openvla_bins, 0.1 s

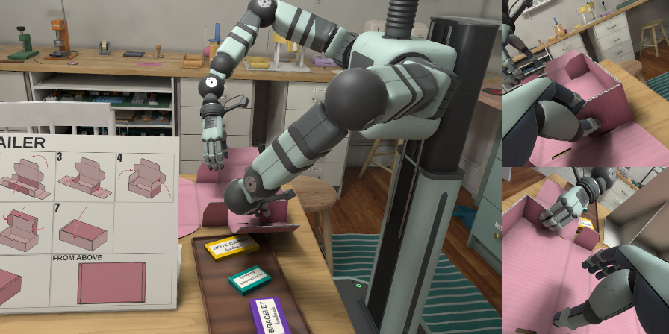R -74 -18 1089, 20 92 34, -15 37 -92, 69, tips 13 -1 105, 18 78 105, 4 82 105, -11 82 102. L 37 105 977, 37 65 66, 23 62 -75, 0, tips 12 -34 104, 18 -45 106, 4 -46 105, -11 -44 101. Base. Camera 1271, 6 -91 -41

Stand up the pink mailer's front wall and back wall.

120 123 134 123 121 111 192 128 129 128 128 127 128 128 127 128 128 127 128 128 128 128 128 128 128 0 128 128 128 128 128 128 128 128 128 128 128 128 128 128 128
